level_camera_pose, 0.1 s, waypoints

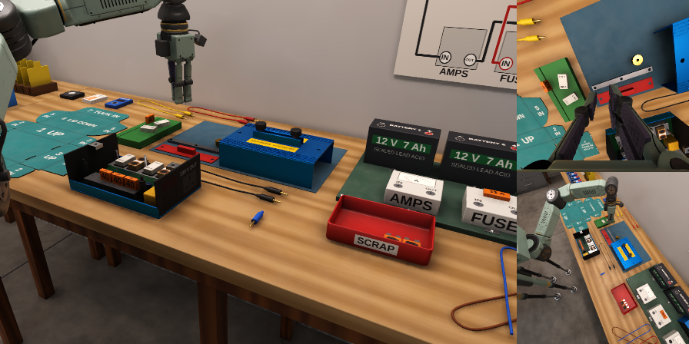R -192 275 961, 1 100 0, 70 -1 -72, 20. Base. Camera 1209, 1 45 89, 100 -3 0
R452569490501600500570499428020 B500500500

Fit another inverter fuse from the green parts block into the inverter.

R435570505500600500581500441020
